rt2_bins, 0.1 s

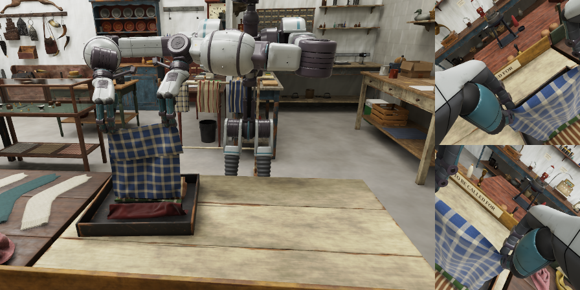R 606 -462 1105, 8 1 -100, 97 24 8, 0, tips 22 50 152, 30 68 154, 6 66 152. L 586 -256 1126, 0 0 -100, -100 3 0, 0, tips 22 -50 151, 30 -68 154, 6 -66 152. Base. Camera 1499 11 1402, -93 -11 -36, -11 99 -2

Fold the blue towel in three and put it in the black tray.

0 126 128 125 128 128 128 255 128 128 128 128 128 128 128 128 128 127 128 124 128 128 128 255 128 128 128 128 128 128 128 128 128 128 128 128
